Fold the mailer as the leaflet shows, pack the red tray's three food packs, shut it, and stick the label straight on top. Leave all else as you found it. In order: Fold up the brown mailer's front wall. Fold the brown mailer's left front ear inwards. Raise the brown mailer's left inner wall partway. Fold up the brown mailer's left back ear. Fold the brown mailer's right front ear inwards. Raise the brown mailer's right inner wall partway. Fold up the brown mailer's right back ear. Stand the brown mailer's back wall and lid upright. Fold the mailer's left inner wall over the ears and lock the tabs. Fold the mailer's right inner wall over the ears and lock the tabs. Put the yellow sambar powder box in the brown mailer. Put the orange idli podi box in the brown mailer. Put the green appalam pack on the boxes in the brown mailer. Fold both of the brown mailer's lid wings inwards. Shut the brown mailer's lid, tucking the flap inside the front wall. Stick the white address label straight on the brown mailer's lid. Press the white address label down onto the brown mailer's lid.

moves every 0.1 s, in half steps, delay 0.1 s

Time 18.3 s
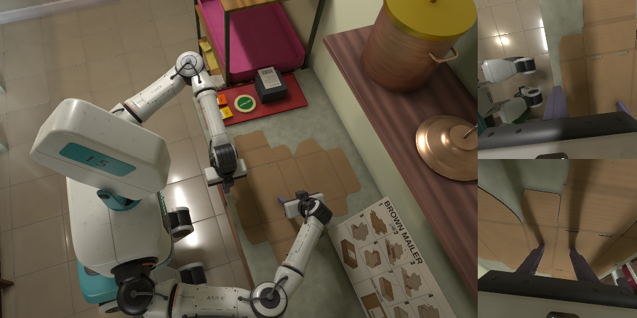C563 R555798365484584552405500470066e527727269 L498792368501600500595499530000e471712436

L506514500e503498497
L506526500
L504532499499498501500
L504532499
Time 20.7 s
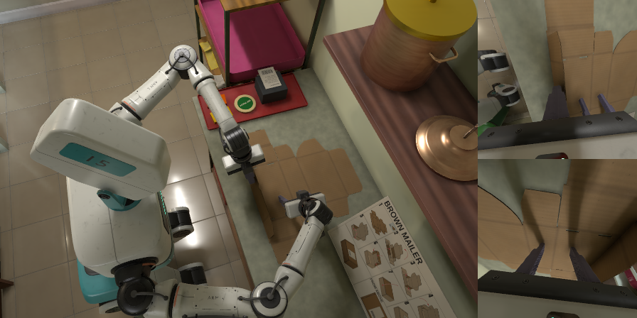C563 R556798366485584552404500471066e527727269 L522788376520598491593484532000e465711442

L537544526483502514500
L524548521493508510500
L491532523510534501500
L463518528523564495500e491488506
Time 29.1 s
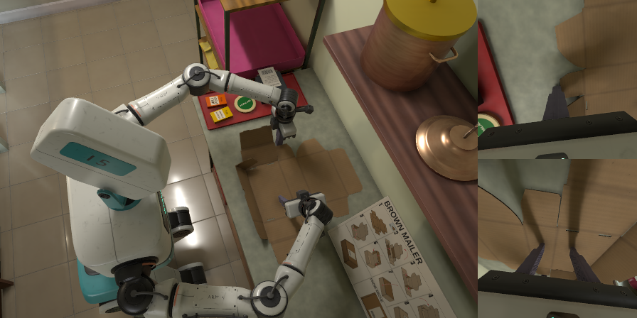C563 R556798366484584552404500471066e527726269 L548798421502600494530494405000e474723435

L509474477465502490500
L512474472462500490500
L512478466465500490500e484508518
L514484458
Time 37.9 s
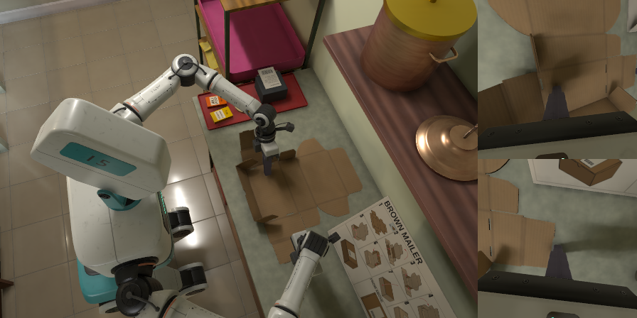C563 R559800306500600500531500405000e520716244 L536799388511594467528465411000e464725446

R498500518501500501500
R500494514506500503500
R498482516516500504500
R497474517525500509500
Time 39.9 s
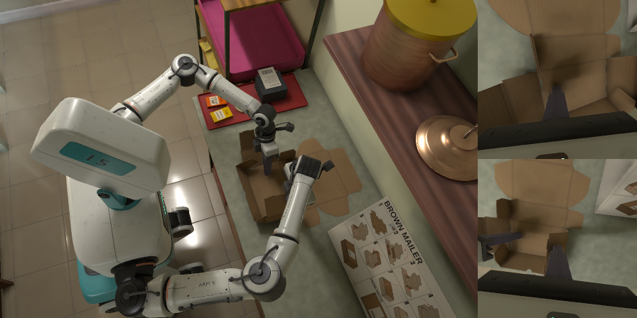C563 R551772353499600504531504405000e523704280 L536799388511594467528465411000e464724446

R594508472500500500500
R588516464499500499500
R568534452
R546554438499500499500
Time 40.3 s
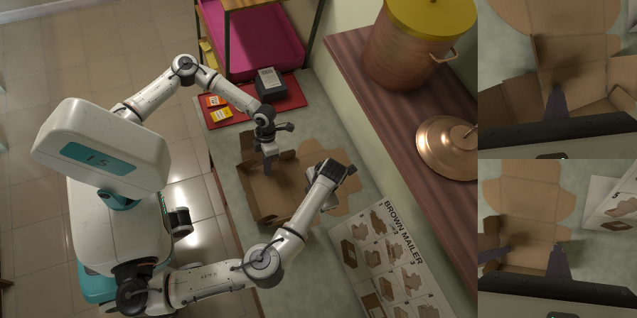C563 R569774347499600502531502405000e523708287 L536799388511594467528465411000e464724446

R529570435e513520451
R519578448499500499500
R510588470497500500500
R504590490497500500500
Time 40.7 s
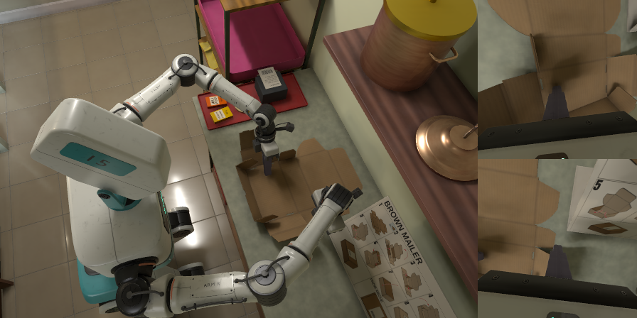C563 R575789335500600501531501405000e525714279 L536799388511594467528465411000e464725446

R503568500
R500538506
R498516513
R497504517
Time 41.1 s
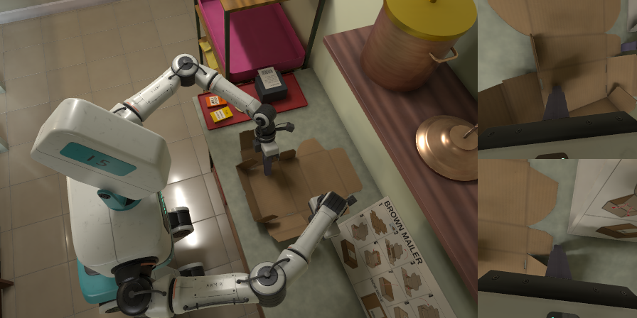C563 R575800334500600500531500405000e526720279 L536799388511594467528465411000e464725446

R497500517501500501500
R497494511506500503500
R498484513516500504500
R497478514525500509500
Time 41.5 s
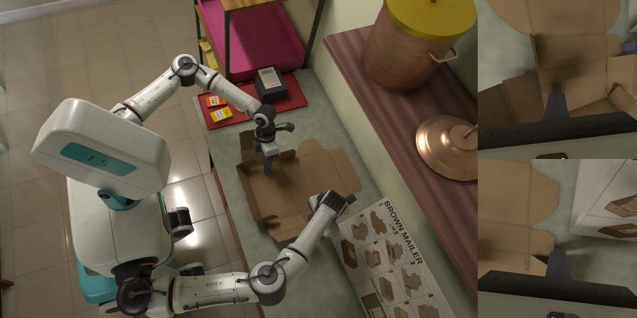C563 R574799336499600502530502405000e526720280 L536799388511594467528465410000e464724446

R496476518532500510500
R494474523534500512500
R493474530537498512500
R490476535534498512500
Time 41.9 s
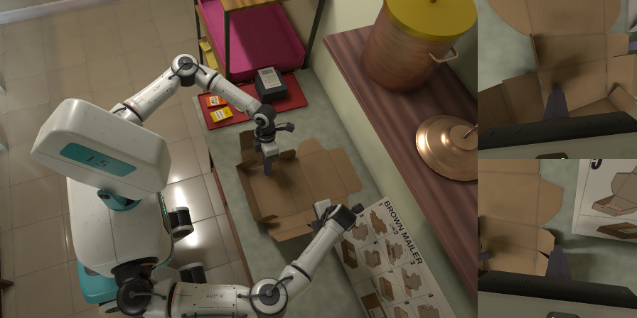C563 R574794337493597523529524407000e527721270 L536799388511594467528465410000e464724446

R487484544
R486490548
R493494530
hold
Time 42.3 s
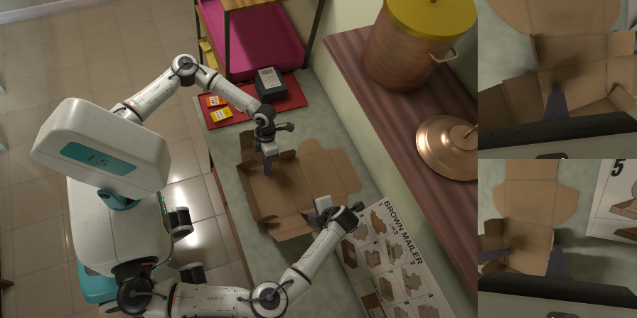C563 R571790345489593534529536411000e527723268 L536799388511594467528465411000e464725446

hold
R501502501
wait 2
R504504501
hold
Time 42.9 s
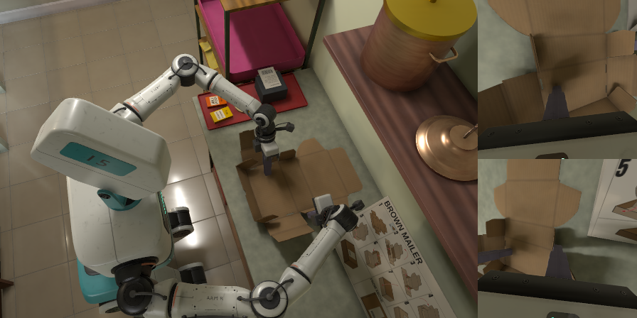C563 R571790345489593534529536411000e527722269 L536799388511594467528465411000e464725446

hold
hold
R494500528489500491500
R485500554478502480500
R480512565473502476500e494462571
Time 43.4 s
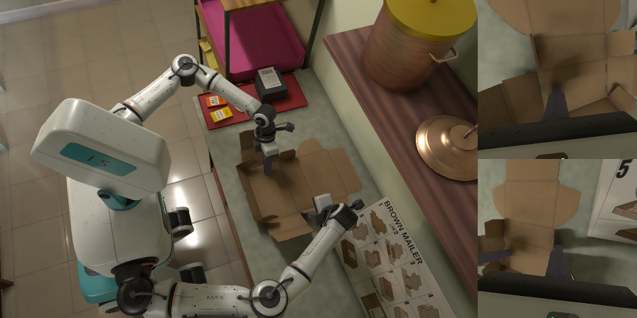C563 R571790346490594533529535411000e527721271 L536799388511594467528465411000e464724446

R483530559472502477500
R488546545472502480500
R494550531475504483500
R498534516486502489500
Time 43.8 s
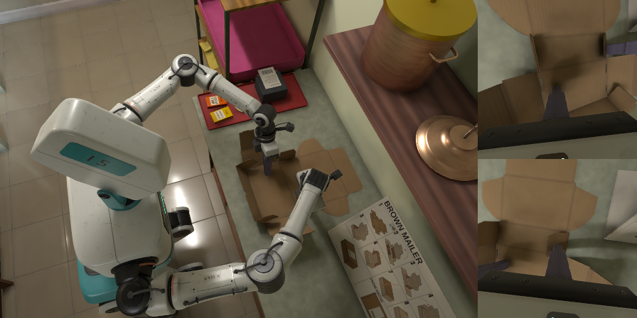C563 R567793359507599513532511406000e524716288 L536799388511594467528465411000e464725446

R500514506
hold
hold
R506478494500500503500
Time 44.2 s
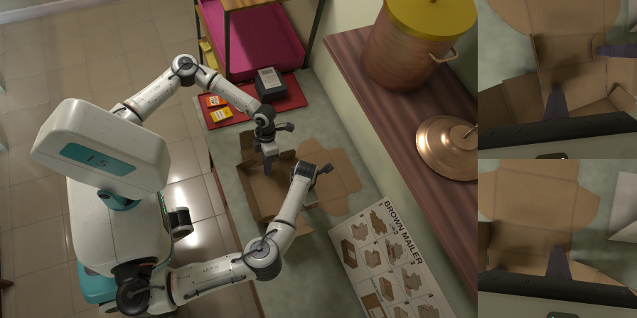C563 R567798361514599504531499405000e523717293 L536799388511594467528465411000e464725446

R509448486500504506540 L499526499499496504540
R514426475498530516540 L500506494491470517540
R512428472496556527540 L499486487483440528540e503490497
R504454482496574524540 L493480476480426537535
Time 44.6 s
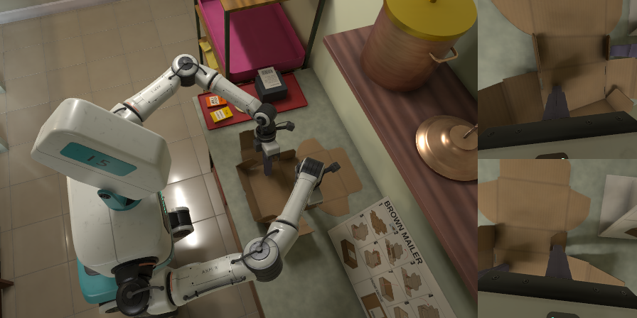C563 R567790359511599503527500404000e523713293 L537799388511593466532464412000e464725445

R496482490496582513540 L492482463477424537500
R497498491493586504540 L498488449477426534500
R499498490493586504540 L499496445477426534500
R497498491493586504540 L499506445476426535500e503496497
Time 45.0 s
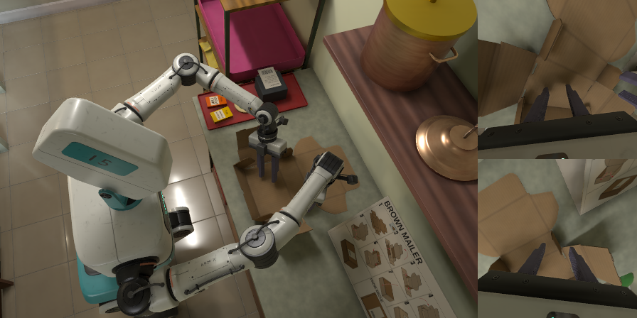C563 R568782355497600498471498404061e520714300 L536795381508589456579467449044e465723445

R499498490493586504536 L499508445476426535500
R497498491494586503500 L499506445477426534500
R497504491494580503500 L498512449480430531500
R499526493497550503500 L500528469487456518500
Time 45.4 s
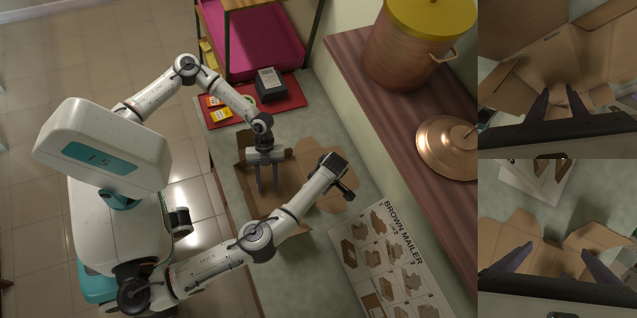C563 R568781353492600496415491449127e520715303 L536796367514583446599490511044e465722444

R500554497499518501500 L500542489
R501566499 L499534499499498501500
R500564497
R490536493500500503500
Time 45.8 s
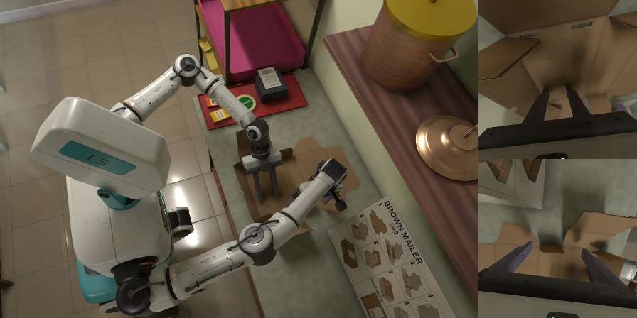C563 R567790352490599497405489470127e521719302 L536798363519580443595499531044e465723444

R476502490
R477476494500500506500
R483466494497500508500
R482462496496500510500
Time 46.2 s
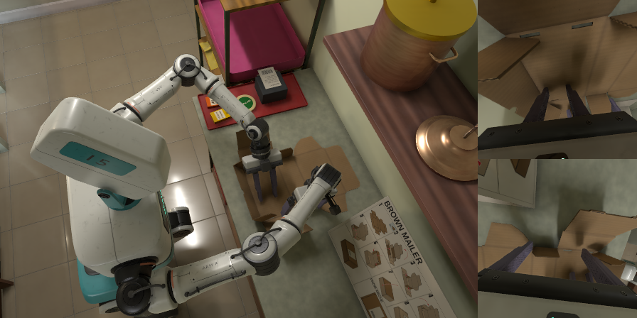C563 R563792350488599497405488470127e522718297 L536798363519580443595500531044e465723445

R475460491497498511500e496474499
R466462488499498510500
R459466487
R451478484500500500500
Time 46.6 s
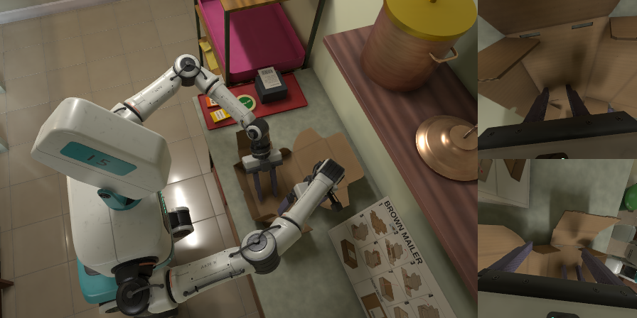C563 R559784349482598495406482470128e522713296 L536798363519580443595500531044e465723445

R445492484501500493485
R445508481504500487500
R451520481506498486472
R469526488503498489500 L499534499
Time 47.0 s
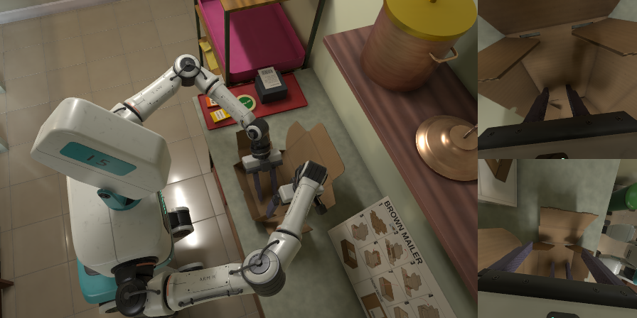C563 R548780346490599497405489470127e523704281 L536798363519580443595500531044e465723445

R492524500501500493476
R501532504501500496500
R504536504500500497484
R501538504
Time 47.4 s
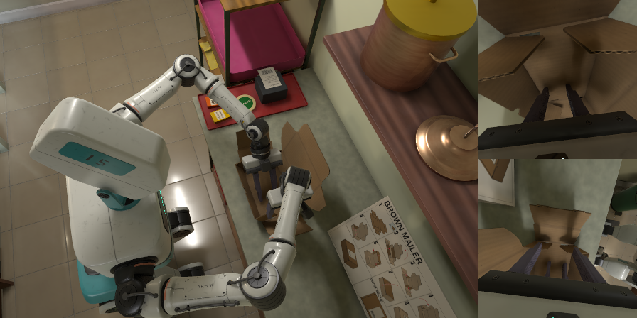C563 R545781345497600500405497470081e522701275 L536798363519580443595500531044e465723444

R500536506500500500476
R500538503
R500534500
R499532499
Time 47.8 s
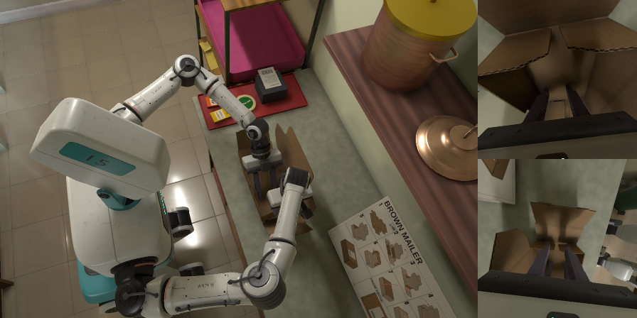C563 R546783346499600501405499470039e522702276 L536798363519580443595500531044e465723444

hold
hold
R501532499497498503488
R504534501 L497528503
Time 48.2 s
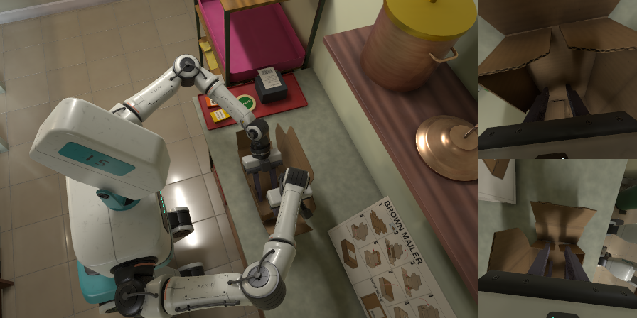C563 R546783346500600501405500470039e522702276 L536798363519580443595500531044e465723444

L486496523
R504534499494500503500 L473460544504502501500
L473424558506512494500
R501528496 L473416563509524489500e453462529
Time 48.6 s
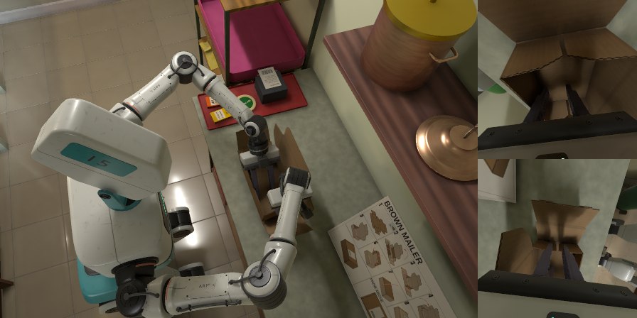C563 R546784347499600501405500469026e522702277 L533795368518581444595500530044e461721448

R501528496497500503500 L471426571513540485500e455468525
L470432578516552479500
L468438582519558476500
L471440585519558476500
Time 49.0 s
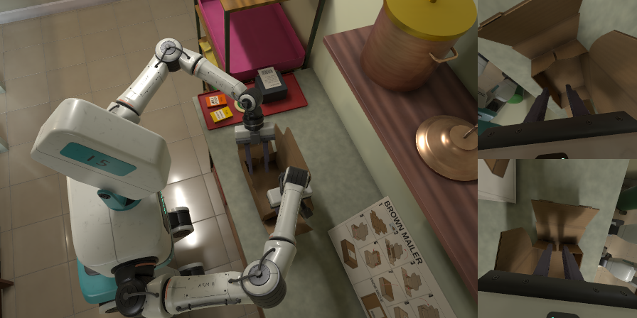C563 R546784347500600501405500469026e522703277 L527779380514583447599489509044e451715454

L472450589520558478500
L475462597520558478500e472488511
L481478603520558478500e472492511
L485492607519558476500e474500511
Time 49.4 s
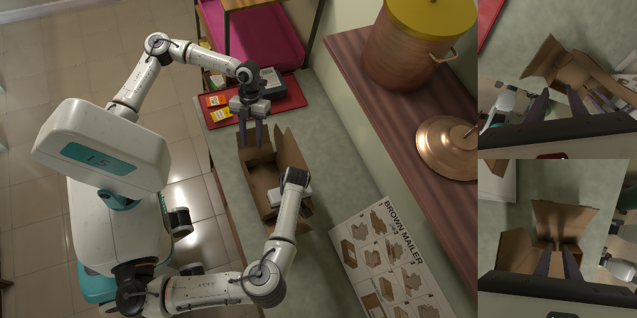C563 R546784347500600501405500469026e523702277 L519766402509589455587471460044e443713457

L486500609520558478500
L489504609520558478500
L489512606521558476500
L491526599519552476500
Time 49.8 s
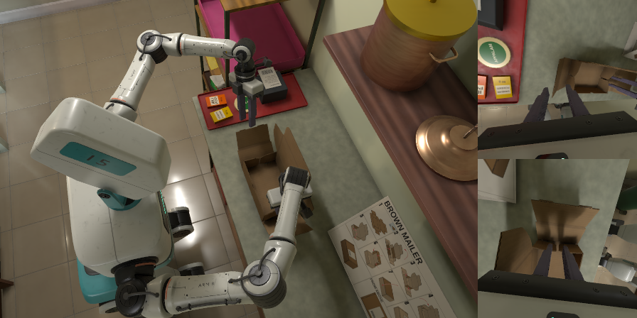C563 R546784347500600501405500469026e523702277 L516764425508593465555466424044e437714460

L494556571511532486500
L501584535
L511584486501502501500e508518500
L519562453
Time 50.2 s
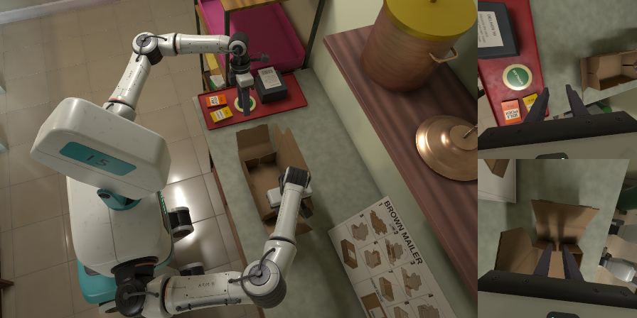C563 R546784347500600501405500469026e523702277 L514775440510595470531469410044e433719462

L516532462
L507512487
hold
L501502499
